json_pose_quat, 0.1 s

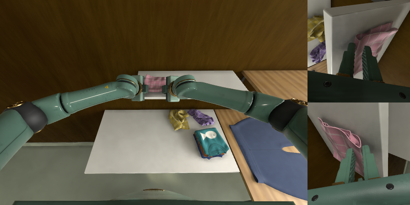R 570 -56 1185, 69 28 -67, -70 -1 -71, 14. L 575 46 1185, 69 -27 -67, 69 -1 72, 14. Base. Head 0 48. Camera 95 0 1614, 67 0 -74, 0 -100 0
{"right": {"position": [0.570, -0.056, 1.185], "rotation": [0.361, -0.686, 0.606, -0.181], "gripper": 0.014}, "left": {"position": [0.575, 0.046, 1.185], "rotation": [0.360, 0.685, 0.606, 0.187], "gripper": 0.014}, "base": [0.000, 0.000, 0.000], "head": [0.002, 0.836]}

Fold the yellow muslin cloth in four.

{"right": {"position": [0.559, -0.057, 1.191], "gripper": 0.017}, "left": {"position": [0.563, 0.046, 1.191], "gripper": 0.017}}
